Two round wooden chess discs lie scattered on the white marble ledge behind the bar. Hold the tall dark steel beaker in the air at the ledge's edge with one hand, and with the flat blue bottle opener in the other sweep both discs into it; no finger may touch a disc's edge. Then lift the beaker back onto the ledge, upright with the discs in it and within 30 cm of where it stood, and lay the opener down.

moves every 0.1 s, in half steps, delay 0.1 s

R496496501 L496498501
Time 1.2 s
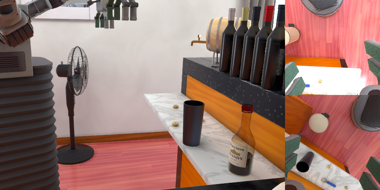C515 R485496501500600500447500585112e405458442 L451508624500600500447500585112e368467680

R496506499500502500500 L502504498500502498500
R495522495500504498500 L507512495497506494500
R497550490499508496500 L521528489496512486500
R498574484499512494500 L532544486493516481500
R499594480499514494500e482512488 L542554480493520475500
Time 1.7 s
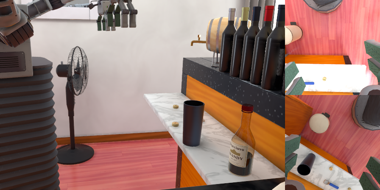C515 R485504500502600500451501587112e404460440 L455513622506600498453505588112e369469681

R499602478499516492500e481506491 L545560478492522473500
R501602478499516492500e487506494 L545560478494524471500
R503602479501516492500e496506497 L546560480494524471500
R508604483501516492500e508506499 L546562480494522471500
R516602484501516492500e522506501 L548562479496522468500
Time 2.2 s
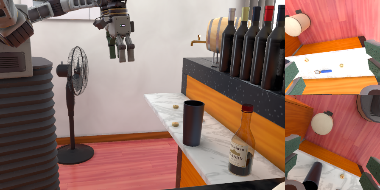C515 R486533494508600500464503593112e399462437 L468529616529595488475519595112e370479685

R529596488501516492500 L547562477498522468500
R542592496499516492500 L547562477500520468500
R561582506499516492500 L547562477500520468500
R577564514501516492500 L547560477500520468500
R586544521503516492500 L546560480502518467500
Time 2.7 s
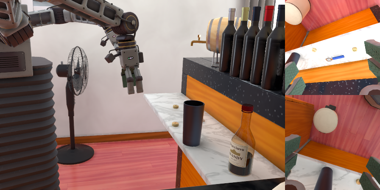C515 R498558493514599498479505598112e410467438 L481546610551584479501524597112e373491686

R590528526503516492500 L544556480502518469500
R584516527501514492500 L538550483502516471500
R570508523501512492500 L530540486503512475500
R557502521501510494500 L525532489503508479500e515526488
R553500519501508494500e546594512 L523528489504508481500e512526486
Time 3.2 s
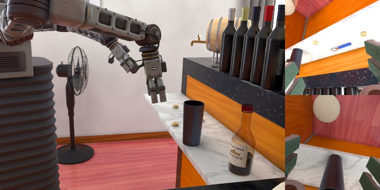C515 R520565499519598498491504600112e429486439 L492561605566570472520520596112e376502685

R547500516501508494500 L519526491502508484500e513528490
R540500513501508496500 L517524492502506486500
R536500511501506496500e529620524 L515522492502504486500
R534500512499506496500e528596530 L513518492502504486500
R532498514499506496500e529570534 L513518494502504488500
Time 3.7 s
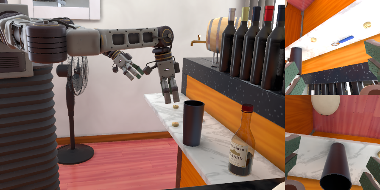C515 R533566503522598498498502600112e438512443 L498568602573561469528514595112e379509682

R535498518501506496500e532568542 L515522494502506488500
R551498521501508494500e540572557 L523530489504508481500
R568500525501510494500e550566574 L530540486505508477500
R570500529501510494500e551552578 L530542484505508477500
R562498526501510494500 L526534486503506477500
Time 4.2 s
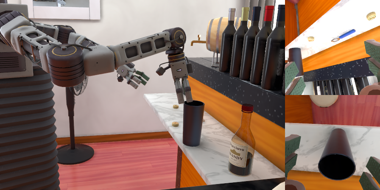C515 R547567508525597498506501600112e447529455 L505577599580550466536506593112e381520679

R545496518501508494500 L517526490504506483500
R521494507 L507510495503502490500
R504494501 L500498498e497524490
Le499516492
hold
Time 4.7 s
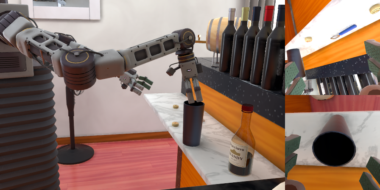C515 R556567511527596497510500599112e453533465 L509582597583542465539500592112e380534675

hold
hold
hold
hold
R494492499 L494494501
R494490499 L494494501
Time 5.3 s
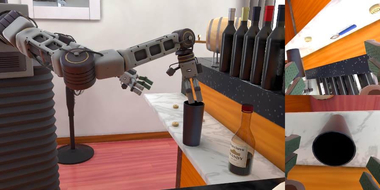C515 R556567511527596497510500599112e453533465 L509582597583542465539500592112e380534675

hold
L496496501
hold
hold
R494522501
R494546499
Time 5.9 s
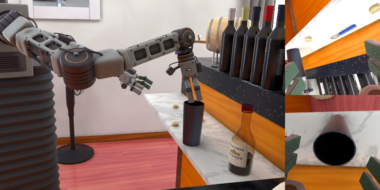C515 R556567511528596497510500599112e453533465 L508581597584542465539500592112e380534675

R494550499
R496536499
R496526501
R496514501
R496504501
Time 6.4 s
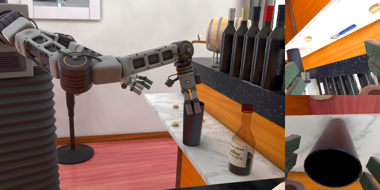C515 R555578511527596497510500599112e451536464 L508581597583542465539500592112e380534675

hold
hold
R496496501500500500460
R496496501500500500460
R498496500500500500460
R498496500500500500460
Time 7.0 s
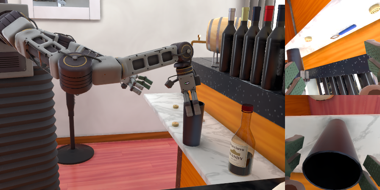C515 R555579511527596497510500599096e451537464 L508581597584542465539500592112e380534675

R496496501500500500460
R496496499500500500490
R496496499500500500490
R496496501500500500490
R496490501
R496480501
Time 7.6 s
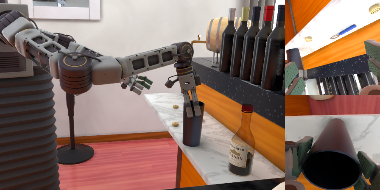C515 R555579511527596497510500599079e451537464 L508581597584542465539500592112e380534675

R498468500
R498458500
R496462501
R496476501
hold
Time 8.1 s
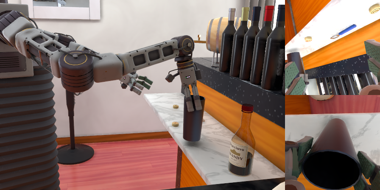C515 R555573511527596497510500599079e452535464 L508581597584542465539500592112e380534675

hold
hold
hold
R490492515500502500500
R482490535
R472488562500504498500
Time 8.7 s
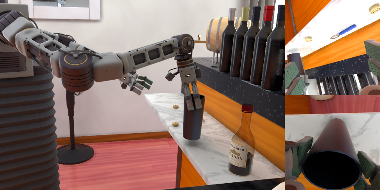C515 R555572512527596497511500599079e452535465 L508581597583542465539500592112e380534675

R467486583500504498500
R461484600500504500500
R459482602500506500500
R458482605500506500500
R458484605500504500500e522514562
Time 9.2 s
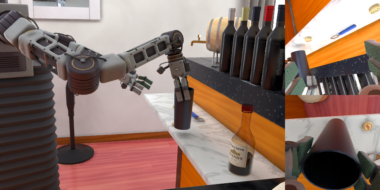C515 R547569534527596496515500599079e456540474 L508581597584542465539500592112e380534675

R460484604500504500500e523510564
R459482602500506500500
R458482605502506500500
R458482605502504500500
R457484603500504500500
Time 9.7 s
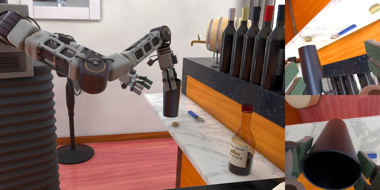C515 R536566562527596494520500598079e461543490 L508581597584542465539500592112e380534675

R457484603500504498500
R454484595502504498500
R449486584502504500500
R438490567e502498544
R434492549e506486517
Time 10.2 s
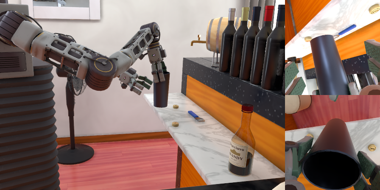C515 R525563588527596494524500597079e463545510 L508581597584542465539500592112e380534675

R434492535e510476501
R441494524500500500500e512474496
R456494516e510478499
R467498512e506486501
R481496507e506486503
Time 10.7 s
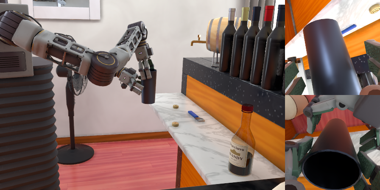C515 R510563597527596493524500597079e465540510 L508581597584542465539500592112e380534675

R490496503e506486501
R494494501
hold
hold
L496496501500500500460
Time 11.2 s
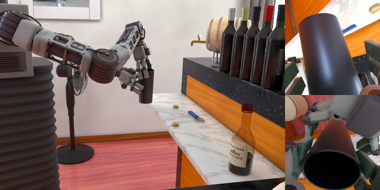C515 R507563598527596494524500597079e466538509 L508581597583542465539500592112e380534675

L496496501500500500460
L496496501500500500460
L498498500500500500460
L498498500500500500460
L501498504500500500460
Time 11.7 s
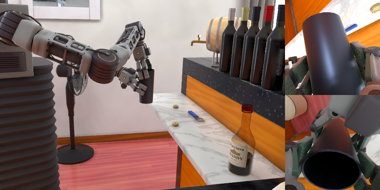C515 R508563598528596494524499597079e466538509 L508581596583542464539500592075e380534675

L499498504500500500490
L499498506500498500490
L501498506500498500490
hold
L501498504
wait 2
R496494501500500500500
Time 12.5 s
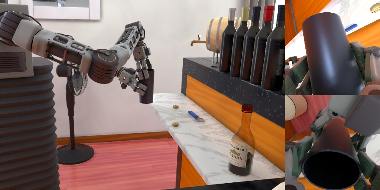C515 R508563598528596494524499597079e466538509 L508581596583542464540500592074e380534675

hold
hold
hold
R496496499500500500532
hold
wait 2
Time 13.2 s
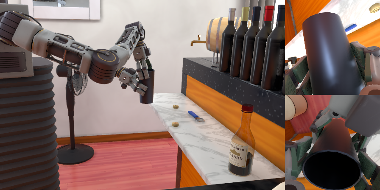C515 R508563598528596494524499597087e466538509 L508582597584542465539500592074e380534675

hold
L496494501
R498492500498500500500
R500480498498502502500e509476507
R505462495498500502500e516454500
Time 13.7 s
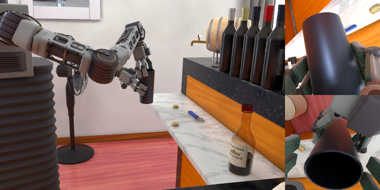C515 R508563598528596494524499597112e466538509 L508582597583542465539500592074e380534675

R515442492e520436497
R523436493498494500500e518432500
R529444494498484498500e514440500
R536458495496474499500
R538474495494468497500
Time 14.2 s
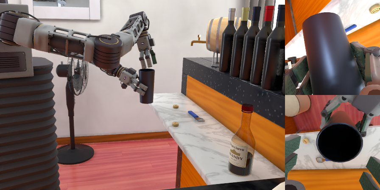C515 R513550597528596493519501598111e470523507 L508581597583542465539500592074e380534675

R540482497494464497460
R542488498494462497460
R540486499491462495460
R540486499491462493460
R540486499491464495467
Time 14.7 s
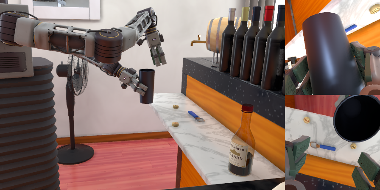C515 R525546596532595497486508599078e471519507 L509581597583542465539500592074e380534675

R542486498491462495500
R540486499491462495500
R540486497489462493500
R540486497489464493500
R540484499489464493500
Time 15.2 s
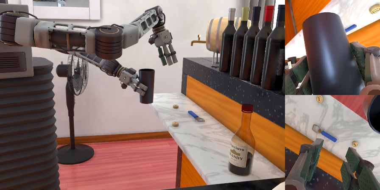C515 R537543595536593500453518587045e471515508 L508581597583542465539500592074e380534675

R540486499489462493500
R540486497489462493500e502484512
R540486497489464491500e502482512
R540484497489464491500
R540486499487464492500
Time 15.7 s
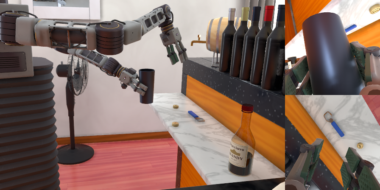C515 R549541594541591504429529564045e472511510 L508581597583542465539500592074e380534675

R540484499487464492500
R540486499487464492500
R540486497487464492500
R540484497487464492500
R540484497487464492500
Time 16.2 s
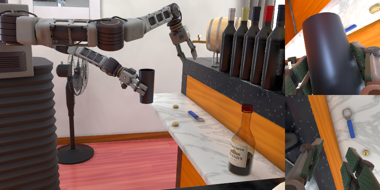C515 R562538594546589508414542529045e472508514 L508581597583542465539500592074e380534675

R538486499487466490500
R538486499485466490500
R538484499485466490500
R538486497487468490500
R532488498487470490500
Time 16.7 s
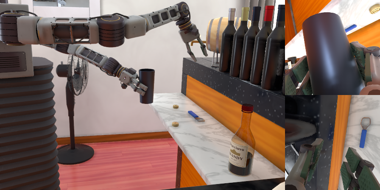C515 R573535593549586511413550497045e472505520 L508581597583542465539500592074e380534675

R522488497489478493500
R510490499493486495500
R502492500
hold
hold
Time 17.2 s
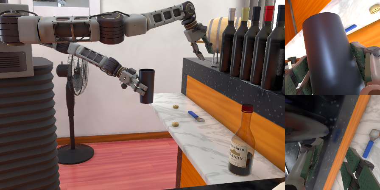C515 R580533593552585513418553478045e471503524 L508581597583542465539500592074e380534675

hold
hold
hold
R492498499
hold
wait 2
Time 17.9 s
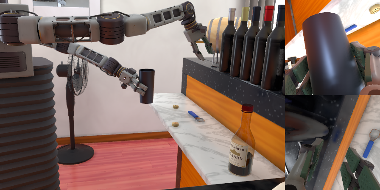C515 R579534593552585513418553478045e471504524 L508581597583542465539500592074e380534675

L496498501
R494502501e498502516 L496502501e504504497
R494510501e498510516 L496510501e506514497
R496520499e498524516 L496520501e504522497
R496526499e498532518 L498528500e503530496
R494536501e498538516 L498534500e503536496
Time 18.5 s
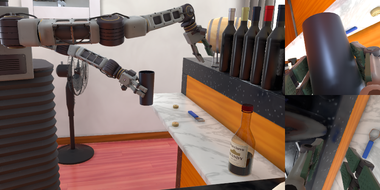C515 R579537593552585513418553479045e471508523 L508585597583542465539500592074e380539675

R494544501e498544514 L496544501e503544496
R496546499e498546514 L496546501e503546496
R496544499e498546516 L496542501e503544496
R494538499e498542516 L496538501e503540496
R494536501e498540516 L496536501e503538496
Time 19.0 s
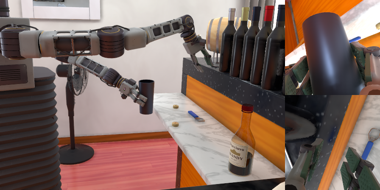C515 R580551593552585513418553479045e471520523 L508598597583542464539500592074e380551675

R494532501e498538516 L496534501e503536496
R494528499e498534516 L496528501e506530497
R496530499e498534516 L498530500e506532497
R496538499e498540516 L496536501e505538495
R496534501e498538516 L496532501e504536497
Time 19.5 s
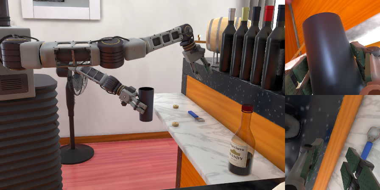C515 R579559593552585513418553478045e471528523 L508607597583542465539500592074e380559675

R494534501e498538516 L498534500e504536497
R494538501e498544514 L498538500e505542495
R494538499e498544514 L496538501e504542497
R496536499e498542516 L496536501e504540497
R496538499e498544516 L496540501e503542496
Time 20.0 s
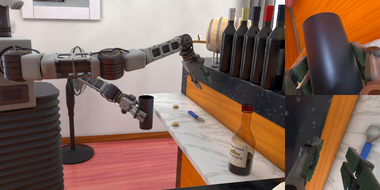C515 R579571593552585513418553478045e471539523 L508618597583542465539500592074e380570675

R494536501e498540514 L498536500e503540496
R494538501e498540514 L498536500e503538496
R496534501e498540514 L496534499e504536497
R496534501e498540516 L496534501e504538497
R496534499e498540514 L496536501e504538497
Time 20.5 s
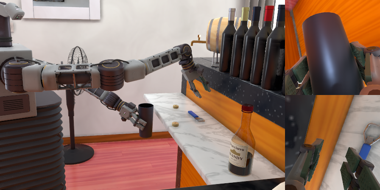C515 R579582593552585513418553479045e471550523 L508630597583542465539500592074e380581674

R496538499e498542514 L498538500e504540497
R496540499e498544514 L498540500e503542496
R494540501e498544514 L496538501e504540497
R494536501e498542514 L496536501e504540497
R496534501e498542514 L496536501e504540497
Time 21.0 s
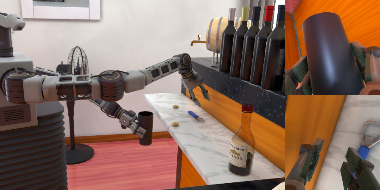C515 R579593593552585513418553479045e471561524 L508641597583542465539500592074e380592675

R496532501e498538514 L498532500e504538497
R496526501e498534516 L498522500e504530499
R496514499e498524514 L498514500e504520499
R496504499e498512514 L498506500
hold
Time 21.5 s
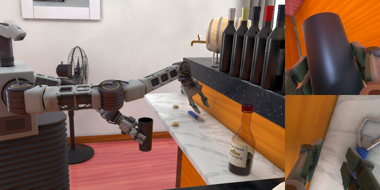C515 R579602593552585513418553478045e471571524 L508649597583542465539500592074e380602675

R494496501
L496498501
hold
hold
R498500500
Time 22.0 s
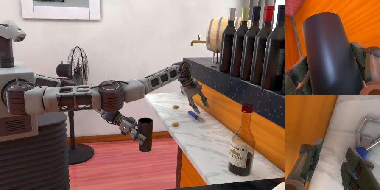C515 R579602593552585513418553479045e471571524 L508650597583542465539500592074e380602675

R502502502502500498500
R503504504
R503504504
R504504503502498498500
R504502503
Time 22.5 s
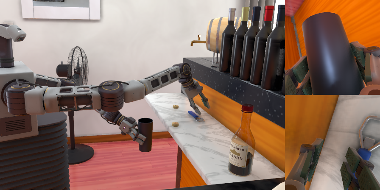C515 R581603593552584513419554479045e471571525 L508650597583542465539500592074e380602675

R504504501
R498506502
R496508501
R496508499
R496508501
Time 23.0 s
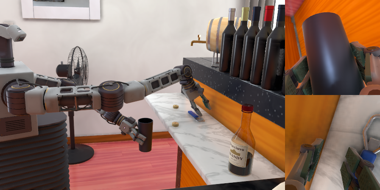C515 R582605594553584514419555479045e471572527 L508650597583542465539500592074e380602675

R496506501
R494506501
R494508499
R496496499
hold
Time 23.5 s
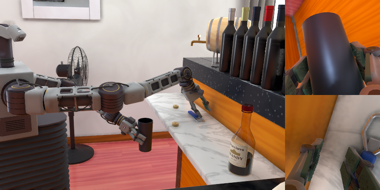C515 R582607594553583515419555479044e471573527 L508650597583542465539500592074e380602675

hold
hold
hold
hold
R481494496498500502500
R467492494497500508500
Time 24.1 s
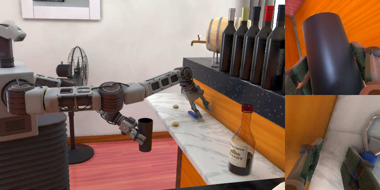C515 R582607594553584514419555479045e471573527 L508650597583542465539500592074e380602675

R453494492496500517500
R446498491495500525500
R442500490494500527500
R442502490492500527500
R442502490492500529500
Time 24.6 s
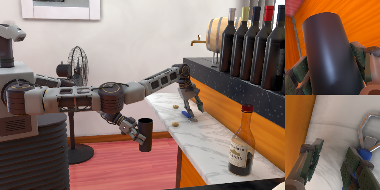C515 R571607592539591511412540477045e471573524 L508650597583542465539500592074e380602675

R444502491492500529500
R453502492493500525500
R463500495494500519500
R481488494496502515500
R492474499496500513500
